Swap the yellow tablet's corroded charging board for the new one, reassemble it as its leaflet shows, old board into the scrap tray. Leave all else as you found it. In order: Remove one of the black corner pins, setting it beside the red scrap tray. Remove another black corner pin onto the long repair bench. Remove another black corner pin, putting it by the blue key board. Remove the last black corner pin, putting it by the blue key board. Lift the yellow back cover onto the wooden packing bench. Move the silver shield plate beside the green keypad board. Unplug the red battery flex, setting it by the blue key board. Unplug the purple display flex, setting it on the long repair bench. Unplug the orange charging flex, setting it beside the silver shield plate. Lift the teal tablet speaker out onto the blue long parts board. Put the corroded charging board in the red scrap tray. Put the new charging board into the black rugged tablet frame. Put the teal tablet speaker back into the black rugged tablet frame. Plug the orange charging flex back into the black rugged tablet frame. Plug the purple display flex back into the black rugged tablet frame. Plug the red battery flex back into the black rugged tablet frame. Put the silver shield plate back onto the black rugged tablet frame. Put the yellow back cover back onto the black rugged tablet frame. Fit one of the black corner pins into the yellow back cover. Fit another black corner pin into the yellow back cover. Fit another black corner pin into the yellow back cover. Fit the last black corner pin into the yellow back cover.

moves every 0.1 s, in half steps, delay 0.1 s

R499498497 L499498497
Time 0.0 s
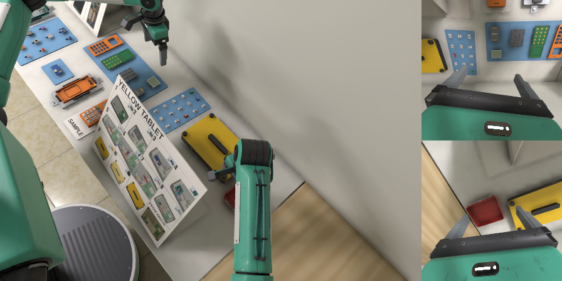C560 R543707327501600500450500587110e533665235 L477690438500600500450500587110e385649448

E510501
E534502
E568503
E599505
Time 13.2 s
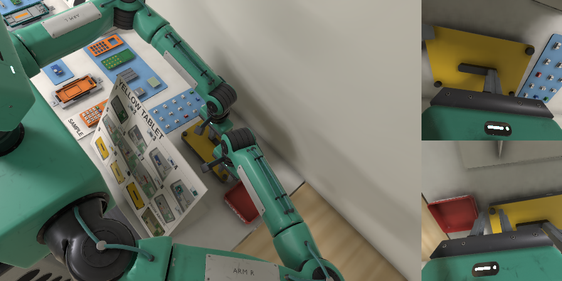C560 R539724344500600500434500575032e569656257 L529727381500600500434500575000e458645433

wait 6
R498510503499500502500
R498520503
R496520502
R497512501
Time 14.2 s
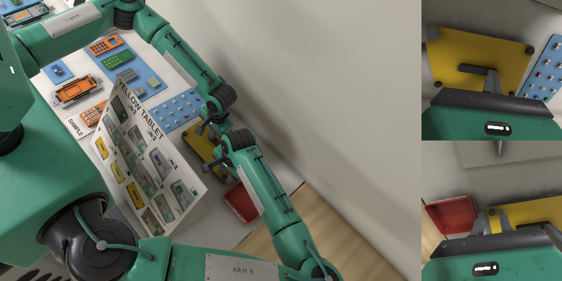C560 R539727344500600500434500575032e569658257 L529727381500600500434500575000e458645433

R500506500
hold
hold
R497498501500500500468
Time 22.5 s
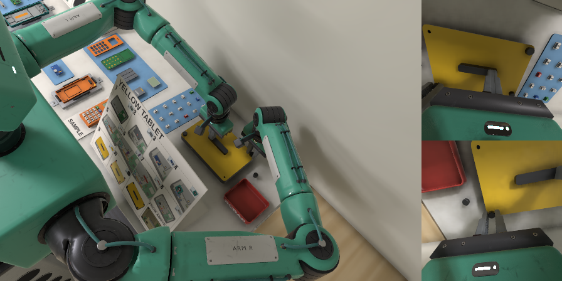C560 R563725365500600500434500575016e569658274 L529727381500600500434500575000e458645433

hold
L497516501
hold
L497514501
R500492500 L497506501
R500476500 L497494501
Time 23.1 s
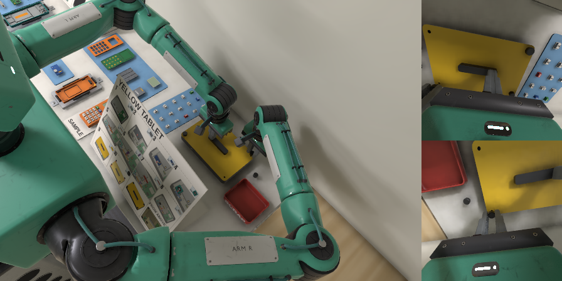C560 R563725365500600499434500575016e569657274 L529727381500600500434500575000e458645433

R512470491 L485480502
R533476473 L465470504
R547492461 L440474506498500499532
R551510458 L423486507
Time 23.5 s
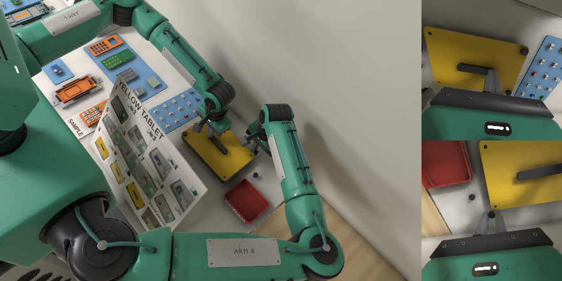C560 R568720362500600499434500575016e570655268 L524723381500600500434500575000e453642438

R539532470e498508476 L417496510e451488538
R520546486e499514495 L424500510e459488534
R505546496501500498500e498516503 L442506507
R499538497 L466514503
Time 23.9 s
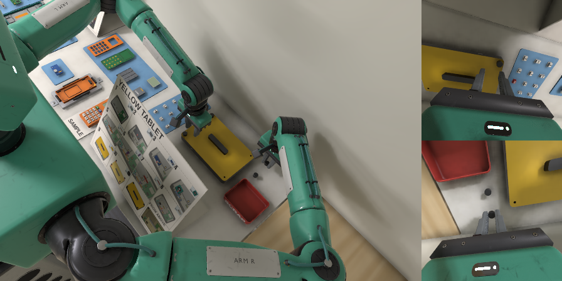C560 R575728357500600499434500575016e569658265 L508722383500600500434501575032e444640445

R499526497 L483516501
R498516499
R497508501
hold
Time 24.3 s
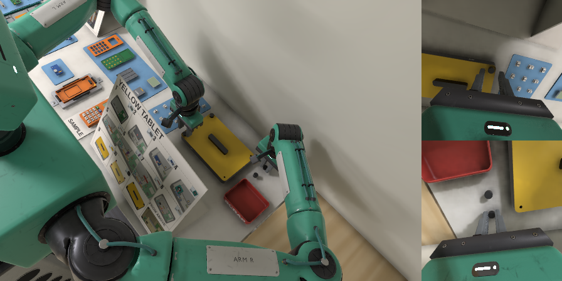C560 R576733356500600500434500575016e569659265 L505725384500600499434500575032e443641446

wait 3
L498500499
hold
L500500500
hold
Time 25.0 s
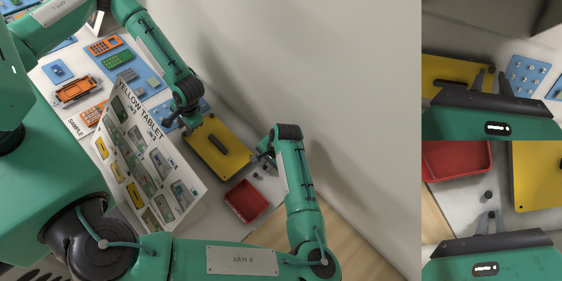C560 R576733356500600500434500575016e569660265 L505725384500600499434500575032e443641446

hold
hold
R497498501
hold
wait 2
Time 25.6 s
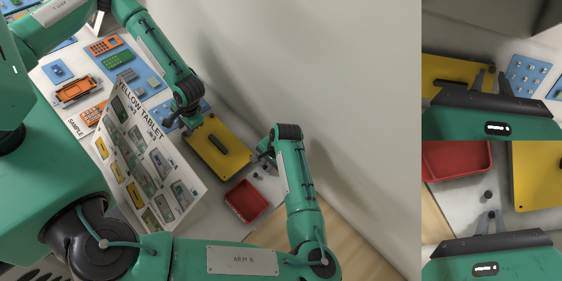C560 R576733356500600500434500575016e569660265 L506725384500600499434500575032e443641446

R498498499500500500516
hold
hold
R496488500
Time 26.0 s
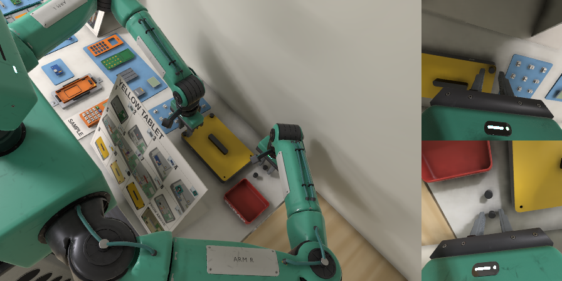C560 R576733356500600500434500575032e569660265 L506725384500600499434500575032e443641446

R495474501
R484458507
R468446511500500500468
R443454517
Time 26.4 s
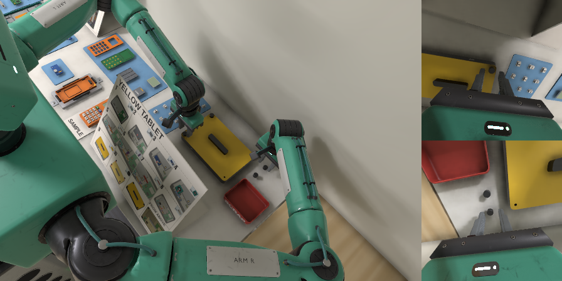C560 R573725357500600500434500575021e569657265 L506725384500600499434500575032e443641446

R419474526
R406488532e500498542
R404492531
R409494527
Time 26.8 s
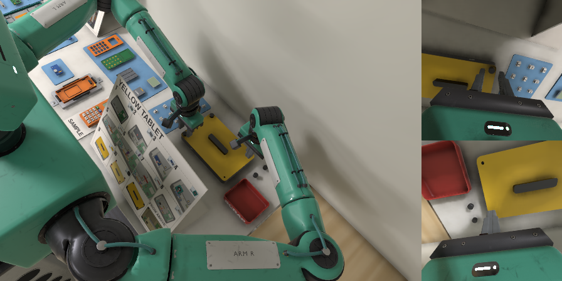C560 R552721364500600500434500575000e569656272 L506725384500600499434500575032e443641446

R416496524
R436500520
R458508512
R478508505
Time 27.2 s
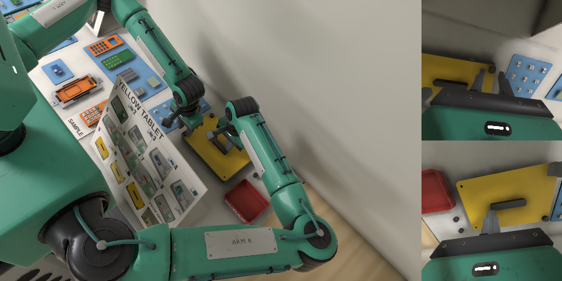C560 R541722368500600500434500575000e569658279 L506725384500600499434500575032e443641446

R490502501
hold
hold
hold
hold
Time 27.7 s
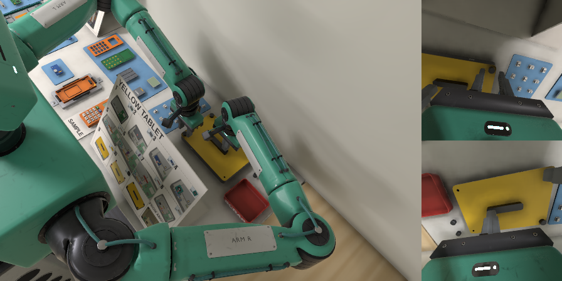C560 R540723368500600500434500575000e568659280 L506725384500600499434500575032e443641446

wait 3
R498508499
R500516500
R498516499
R498512499
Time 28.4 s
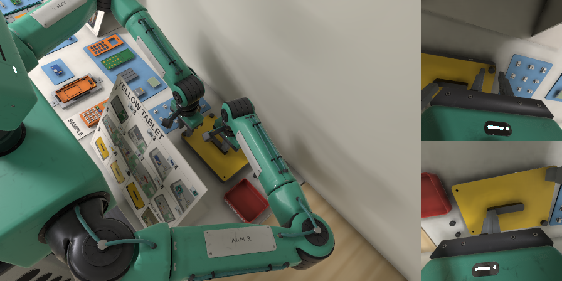C560 R540725368500600500434500575000e568660280 L506725384500600499434500575032e443641446

hold
hold
hold
R498504499
R498508499
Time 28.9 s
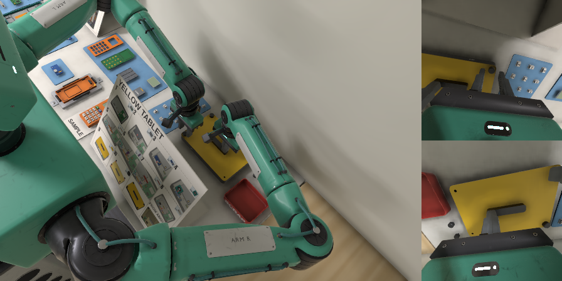C560 R540726368500600500434500575000e568660280 L506725384500600499434500575032e443641446

R498510499
R498512499
hold
hold
R498514499
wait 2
L498512499
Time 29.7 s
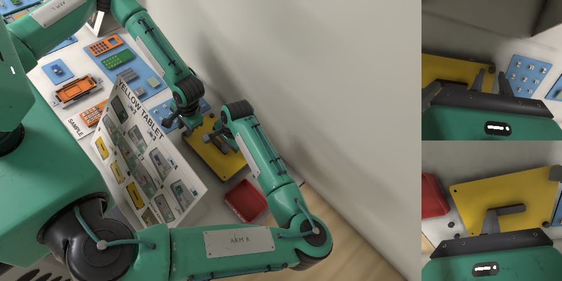C560 R540726368500600500434500575000e568661280 L505725384500600499434500575032e443641446

L499524497
L498522499502498501500
L500512500
L500504500
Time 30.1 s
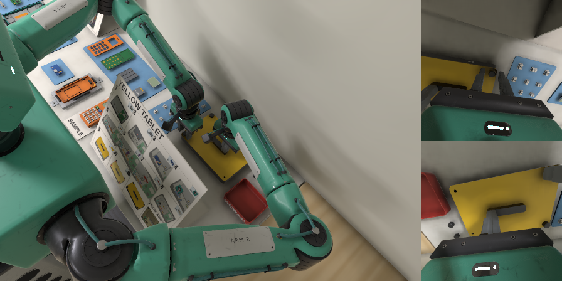C560 R540726368500600500434500575000e568661280 L506729383500600500433500574032e444644445

hold
L497500501500502500468
hold
hold
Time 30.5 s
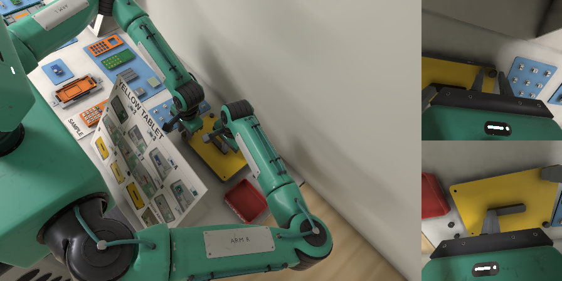C560 R540726368500600500434500575000e568661280 L505729383499600500434500575022e444644445

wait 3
L500494500
L500488500
L500480500
L500476500
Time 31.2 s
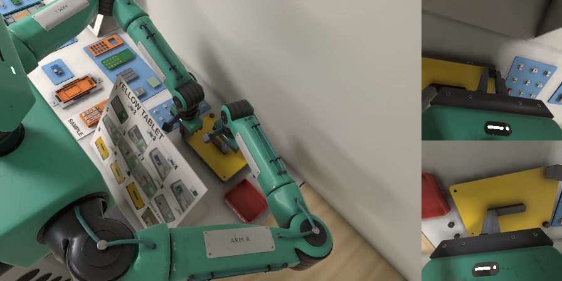C560 R540726368500600500434500575000e568661280 L505728383499600500434499575016e444643445

L500482500
hold
hold
hold
hold
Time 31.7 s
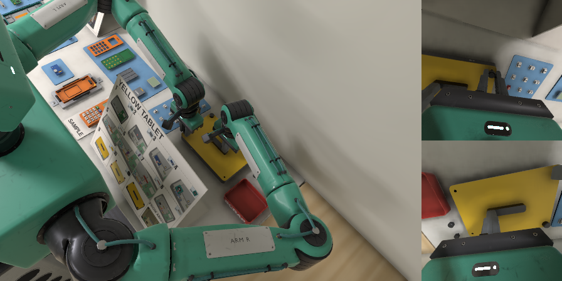C560 R540726368500600500434500575000e568661280 L506726383500600500434499575016e444642445

L497482501
L494468506
L482470529e471478517
L467480555e445480532
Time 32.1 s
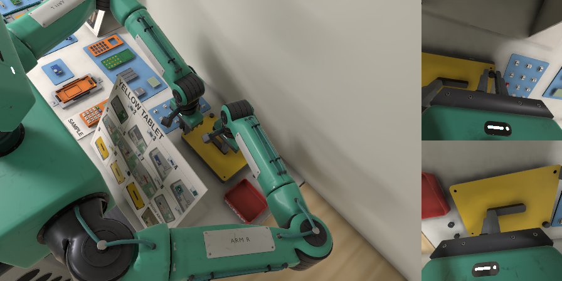C560 R540726368500600501434500575000e568660280 L504721386500600500434500575016e441639447

L455490575e427488540
L448498586e418492539
L448500586
R498512499 L449500588
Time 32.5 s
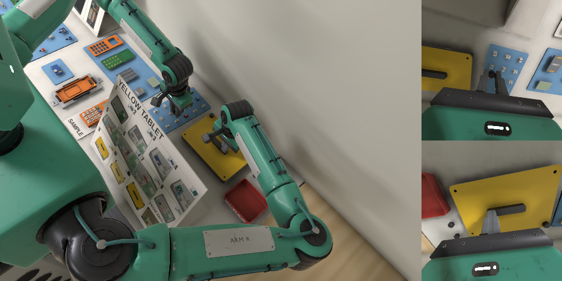C560 R540726368500600500434500575000e568661280 L494720403500600500434500575016e423637455

L447500587
L448502586e414498523
R498514499 L457510572e430500516
L466522557e450512510
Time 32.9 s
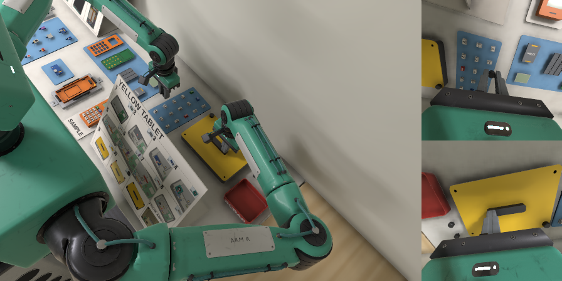C560 R540726368500600500434500575000e568660280 L483721421500600500434500575016e405637461

L479542534e475518506
L491552515
L498546503
L499538497
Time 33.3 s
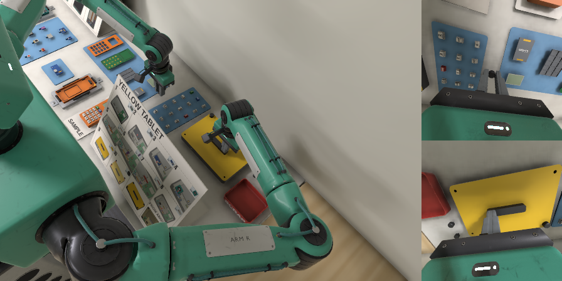C560 R540726368500600500434500575000e568660280 L480732426499600500434500575016e403642461

L501522498
L500514500
L500506500
hold
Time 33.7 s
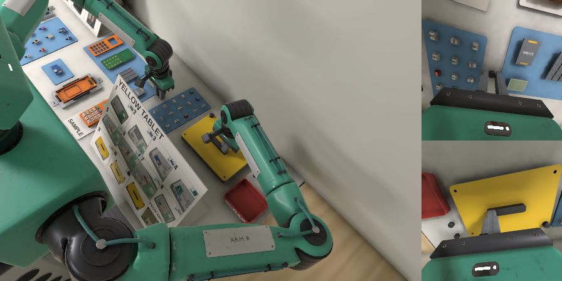C560 R540726368500600500434500575000e568660280 L480734426499600500434500575016e403643461

hold
L500500500
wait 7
L500500500500500500516
hold
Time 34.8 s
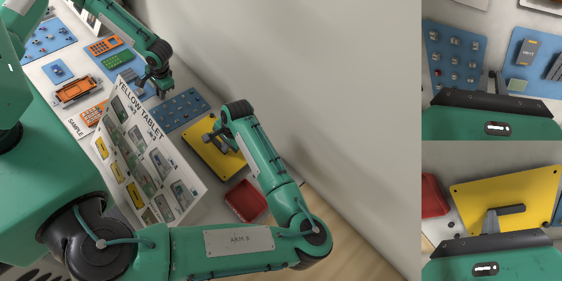C560 R540726368500600500434500575000e568660280 L481734426499600500434500575026e403643461

hold
hold
L498494499
L500482500
L505466499501498498500
